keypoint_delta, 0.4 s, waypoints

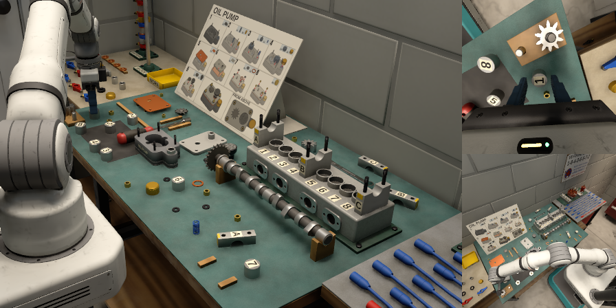R -385 671 1492, 0 100 -1, -23 1 97, 43. Base. Camera 709, 1 48 88, 100 -1 0

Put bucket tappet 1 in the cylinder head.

R500510500494500522504500481 B500500500
